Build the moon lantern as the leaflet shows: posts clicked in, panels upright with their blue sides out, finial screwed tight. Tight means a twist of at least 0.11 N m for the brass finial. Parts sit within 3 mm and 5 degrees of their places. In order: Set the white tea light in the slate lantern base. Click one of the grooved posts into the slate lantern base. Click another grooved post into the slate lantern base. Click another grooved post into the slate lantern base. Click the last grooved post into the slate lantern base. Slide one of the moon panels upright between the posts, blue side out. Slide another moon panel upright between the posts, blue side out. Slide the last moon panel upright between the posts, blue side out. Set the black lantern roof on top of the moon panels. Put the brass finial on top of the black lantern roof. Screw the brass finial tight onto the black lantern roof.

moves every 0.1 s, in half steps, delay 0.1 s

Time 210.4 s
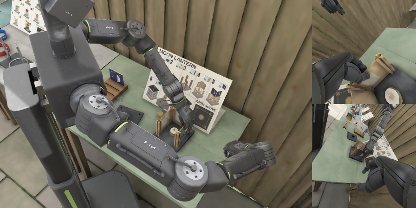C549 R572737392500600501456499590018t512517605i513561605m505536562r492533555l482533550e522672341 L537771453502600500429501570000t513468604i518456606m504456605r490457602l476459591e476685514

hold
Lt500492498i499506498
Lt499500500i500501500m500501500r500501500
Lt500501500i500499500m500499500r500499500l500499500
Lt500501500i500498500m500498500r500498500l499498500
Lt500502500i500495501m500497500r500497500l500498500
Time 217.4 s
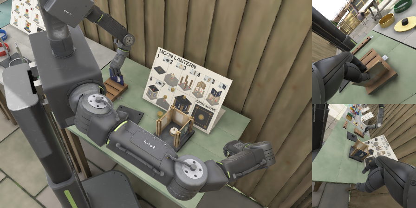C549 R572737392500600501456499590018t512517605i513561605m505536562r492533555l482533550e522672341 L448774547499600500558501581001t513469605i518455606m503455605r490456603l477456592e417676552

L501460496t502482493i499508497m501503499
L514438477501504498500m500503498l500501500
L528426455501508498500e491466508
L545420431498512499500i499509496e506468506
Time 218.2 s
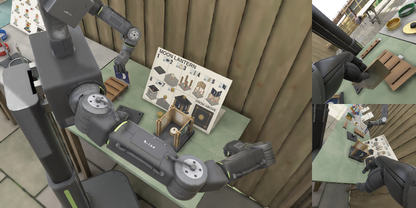C549 R572737392500600501456499590018t512517605i513561605m505536562r492533555l482533550e522672341 L461752529501600499567500574000t514467605i519455606m504455604r490456602l477458592e418666554

L563422401498516499500e573464495
L563424401496518501500e586464489
L566430398496518501500t500485494l501501499e601458482
L569438395496518499500e609460471
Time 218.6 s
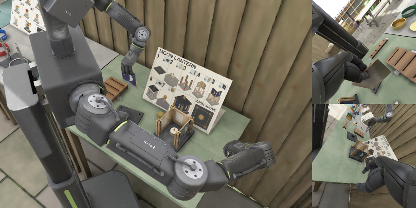C549 R572737392500600500456499590018t512517605i513561605m505536562r492533555l482533550e522672341 L473738510501600498575501566000t514467605i519455606m504455604r490457602l477458592e432659552

L573446392496518499500e617466459
L573458390496520499500e615476452
L575468386496520499500e626476435
L575482384496520499500e622484425
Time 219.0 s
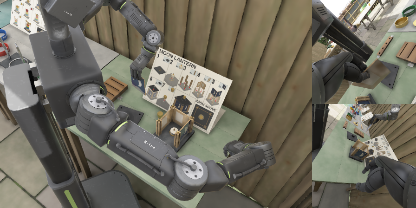C549 R572737392500600500456499590018t512517605i513561605m505536562r492533555l482533550e522672341 L485731494501600497582501558000t514467605i519455606m504455604r490457602l477458591e452654545

L576492382496520499500e620500414
L578504383494520498500e609518408
L578512383494520498500e605526396
L575520384494520498500e599520383
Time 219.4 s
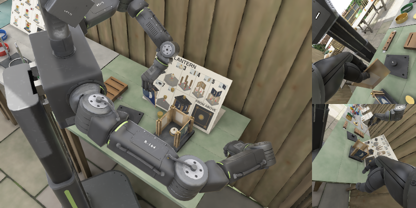C549 R572737392500600501456499590018t512517605i513561605m505536562r492533555l482533550e522672341 L498731474500600495588502547000t514467605i519455606m504455604r490457602l477458591e471655529

L575520384497520497500e591520375
L571522389497520497500e574530375
L566522398497518497500m500502499r500502499l501500500e560540379
L550526422497514497500e538544405
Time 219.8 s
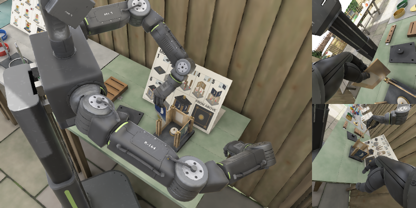C549 R572737392500600501456499590018t512517605i513561605m505536562r492533555l482533550e522673341 L511735455499600493593503536000t514467605i519455606m504455604r490457602l478458591e485659508

L533530448497508497500e523542432
L515526474
hold
hold
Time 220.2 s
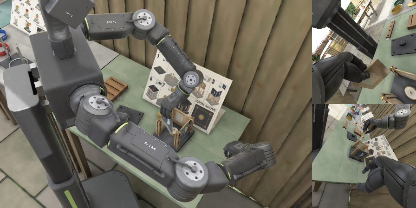C549 R572737392500600501456499590018t512517605i513561605m505536562r492533555l482533550e522672341 L515739448500600492594503533000t514467605i519455606m504455604r490457602l478458591e488664500

hold
hold
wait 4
L494498504l500499500
hold
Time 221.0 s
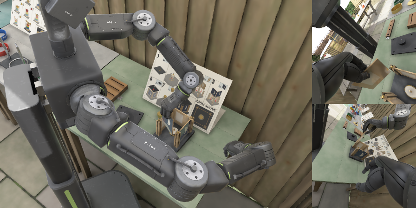C549 R572737392500600501456499590018t512517605i513561605m505536562r492533555l482533550e522672341 L515739448500600492594502533000t514467605i519455606m504455604r490457602l478458591e488664500

hold
hold
hold
L493510502500496500500
L490520503498490499500
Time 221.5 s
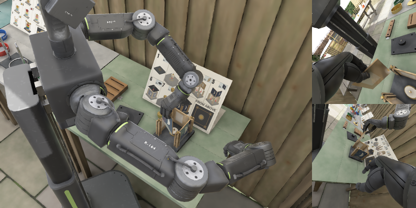C549 R572737392500600501456499590018t512517605i513561605m505536562r492533555l482533550e522672341 L515739448500600492594502533000t514467605i519455606m504455605r489457602l478457591e488665500

L489522507
L489516507
L489508507
L490502505
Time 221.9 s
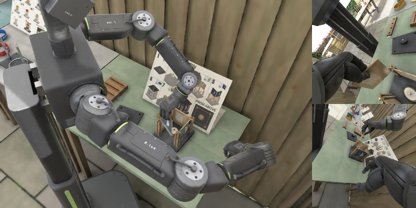C549 R572737392500600501456499590018t512517605i513561605m505536562r492533555l482533550e522672341 L514743449501600491593503537000t514467605i519455606m504455605r489457602l478457591e487667502

L491500501500498500500
L492498499500494500500
L497498503500482500500i497512495r501503499l499500500
L501498509500470500500e490496524
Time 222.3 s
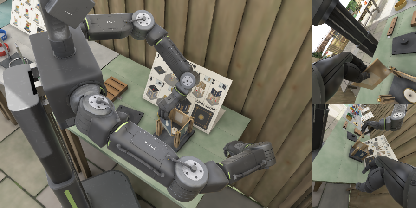C549 R572737392500600501456499590018t512517605i513561605m505536562r492533555l482533550e522672341 L513743449501600491592503539000t514467605i519455606m504455605r489457602l478457591e486667504

L504498514500460500500e487496532
L505498516500458500500i500511496r500502499e487494532
L505498516500458500500
L506500515500460500500
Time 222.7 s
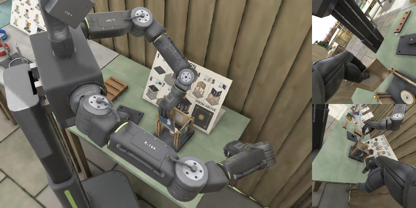C549 R572737392500600501456499590018t512517605i513561605m505536562r492533555l482533550e522672341 L514743451503600492581502559000t513466604i517454606m504455604r490458602l477457591e484665509

L503500510500472500500
hold
hold
L497498501
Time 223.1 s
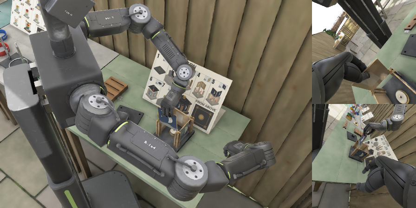C549 R572737392500600501456499590018t512517605i513561605m505536562r492533555l482533550e522672341 L515743453504600493571502570000t514466604i518454606m504455604r490457602l477457591e483665512

hold
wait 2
L496498501500504500500
L494498498500506500500
L497500497501506503500
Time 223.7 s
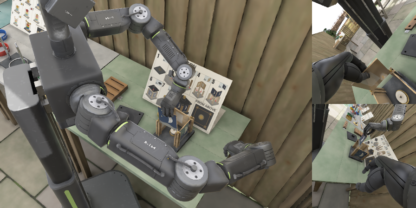C549 R572737392500600501456499590018t512517605i513561605m505536562r492533555l482533550e522672341 L515743453503600493572503570000t514466604i518454606m504455604r490457602l477457591e483665512

L499502496503504503500
L501502496505502504500
L501502498505500504500
L501504496505500504500
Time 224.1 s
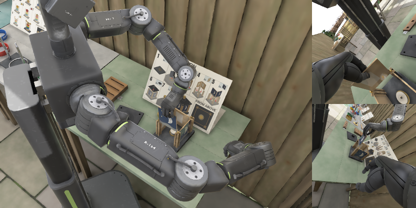C549 R572737392500600501456499590018t512517605i513561605m505536562r492533555l482533550e522672341 L516744452501600495573503568000t514466604i518454606m504455604r490457602l477457591e484666509

L501506498503500503500
hold
L498502499
Lt500486495i499512495
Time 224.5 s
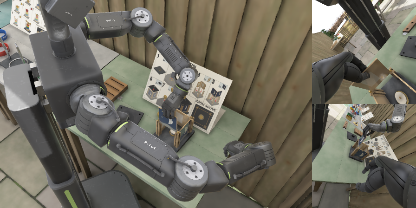C549 R572737392500600501456499590018t512517605i513561605m505536562r492533555l482533550e522672341 L516745451499600496573503568000t514466604i518454606m504455604r490457602l477457591e485667508

hold
hold
hold
hold
L500512500501500504500
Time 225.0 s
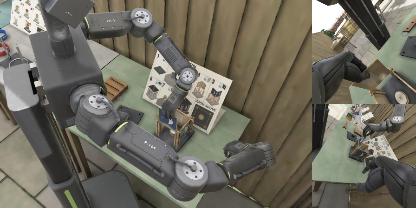C549 R572737392500600501456499590018t512517605i513561605m505536562r492533555l482533550e522672341 L516745451499600496573503568000t513467605i518455606m504455604r490457602l477457591e485667508

L504528499502500507500
L504546499501500509500
L502560501
L500576500501500503500
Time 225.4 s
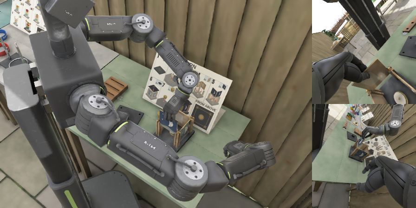C549 R572737392500600501456499590018t512517605i513561605m505536562r492533555l482533550e522672341 L517751451495600497573506568000t513467605i518455606m504455604r490457602l477457591e485674503

L497586501
L496582501e486576459
L496572501e483572463
L495554503e485558470
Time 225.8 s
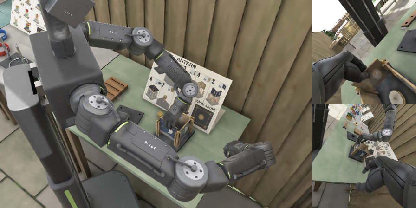C549 R572737392500600501456499590018t512517605i513561605m505536562r492533555l482533550e522672341 L517765451494600497573506568000t513467605i518455606m504455604r490457602l477457591e483686497

L495540503e490540473
Le495522484
hold
hold
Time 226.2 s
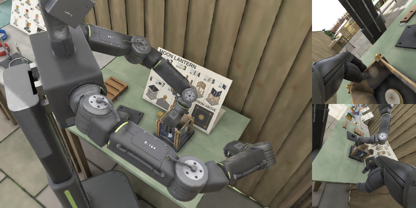C549 R572737392500600501456499590018t512517605i513561605m505536562r492533555l482533550e522672341 L517771451495600497573506568000t513467605i518455606m504455604r490457602l477457591e482691494

hold
Lt500489496i499509497m500501500r500501500
Lt500496499i500503499
Lt500501500i500499500m500499500r500499500
Lt500501500i500499500l500498500
Lt500502500i500498500m500498500r500498500l500497500
L496500501t500502500i500498500m500497500r500497500l500496500
Lt500504499i500494499m500495500r500493500l500495500
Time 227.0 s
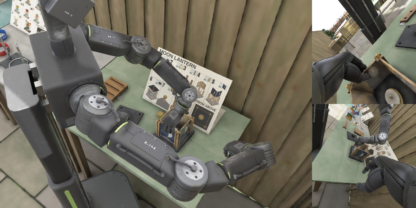C549 R572737392500600501456499590018t512517605i513561605m505536562r492533555l482533550e522672341 L517771451495600497573506568004t514469605i518452606m504454605r490456602l477455591e482691494

Li500496499r500493500l500494500
Lt499502500l500494500
Lm500499501
L497496501t499501500r500499500
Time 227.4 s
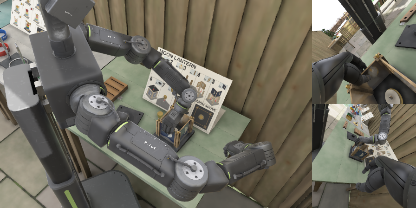C549 R572737392500600501456499590018t512517605i513561605m505536562r492533555l482533550e522672341 L517771451495600497573506568011t513473604i518448605m504449605r490449602l477448591e482691494

L497486501m500499500
L497474501t500501500i499499500m500498500r500498500l500498500e498498512
L497460501e497494522
L497452501t500501500e500484525
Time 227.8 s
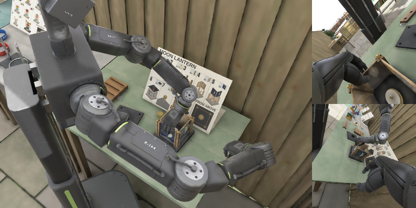C549 R572737392500600501456499590018t512517605i513561605m505536562r492533555l482533550e522672341 L517768451495600497573506568013t512474604i518448605m504448605r490447602l477446591e481690497

L497456501e506474521
L496464501e509474511
L496478501
hold
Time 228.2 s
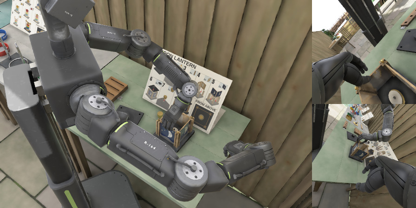C549 R572737392500600501456499590018t512517605i513561605m505536562r492533555l482533550e522672341 L517761451495600498573505568014t512474604i517447605m504447605r490446602l477445591e482686500

hold
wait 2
Lt500504501i501494502m500498501r500501500
Lt500515502i501483503m500488502r501509494l501504499
Lt500527501i502472501m501476502r501517479l504517489
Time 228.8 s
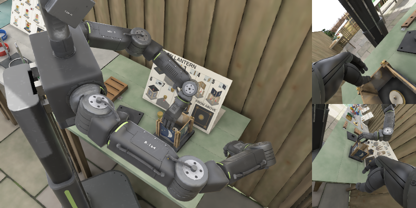C549 R572737392500600501456499590018t512517605i513561605m505536562r492533555l482533550e522672341 L517761451495600497573506568024t512479606i518440607m504444606r490449601l477446591e482685500

Lt500530498i502471497m501473500r502519463l505522476
Lt500523497m502475498r501509463l504516467
Ll501506471
Lr500499490l500501485
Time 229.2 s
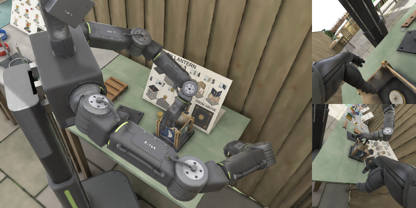C549 R572737392500600501456499590018t512517605i513561605m505536562r492533555l482533550e522672341 L517761451495600497573506568080t512508604i520413605m505415606r492467562l482468562e482685500

hold
L494498504500498500500t500493501i500503500m500502499r500500498l500499497
L478490514500492500500t500487501i500508500m500508499r500500499
L457482528501486498500t500485501i500511500m500512500
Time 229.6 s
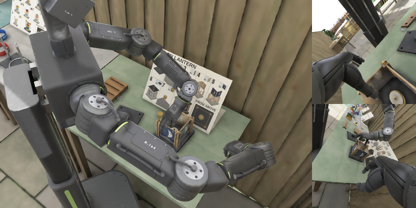C549 R572737392500600501456499590018t512517605i513561605m505536562r492533555l482533550e522672341 L517761451495600497572506569080t512507604i520415606m506412605r492466556l482467551e482685502

L432478545501476498500t500488500m500513500
L411482558501470498500t500495500i500508499m500511500e442472622
L396496564501464498500t500497500i500505500m500505500e427474621
L391512567501462498500t500496500i500501500m500501500e416484611
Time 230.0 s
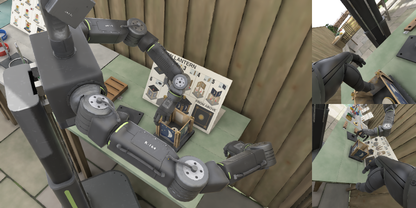C549 R572737392500600501456499590018t512517605i513561605m505536562r492533555l482533550e522672341 L506758459497600498562504578054t512493604i520427605m506427605r492466555l482467550e473681522

L391530567500462500500t500499500i500501500m500502500e408496596
L393546565500464500500e407506581
L399558563500466500500
L402566560501468498500
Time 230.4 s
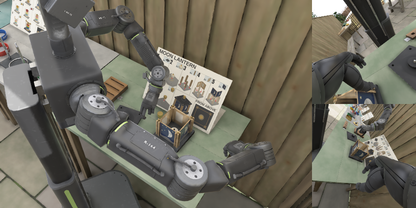C549 R572737392500600501456499590018t512517605i513561605m505536562r492533555l482533550e522672341 L488764470498600498544502590050t512492604i520429605m505429605r492466555l482467550e457681537

L405572556503468499500
L409574556503470499500
L418568550503472499500
L428558543503476499500e437516519
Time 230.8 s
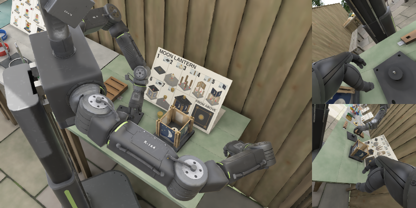C549 R572737392500600501456499590018t512517605i513561605m505536562r492533555l482533550e522672341 L473776480499600499526501597050t512492604i520429605m506430605r492466555l482467550e442685544

L445544532503482499500e456510512
L463530523500488500500e470506507
L478516514500492500500
L489506507500496500500
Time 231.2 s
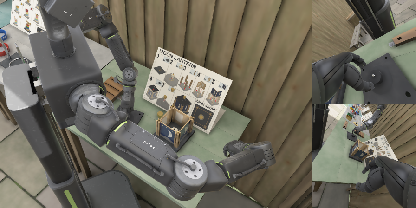C549 R572737392500600501456499590018t512517605i513561605m505536562r492533555l482533550e522672341 L464783485500600500516500599050t512492604i520429605m505430605r492466555l482467550e435686545

hold
hold
hold
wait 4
L501500498
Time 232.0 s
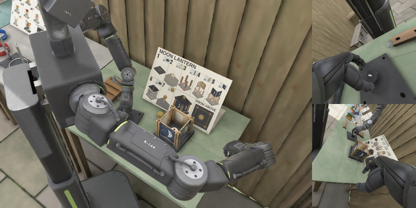C549 R572737392500600501456499590018t512517605i513561605m505536562r492533555l482533550e522672341 L463784486500600500515500599050t512492604i520429605m505430605r492466555l482467550e435686545

hold
hold
hold
hold
L496518499
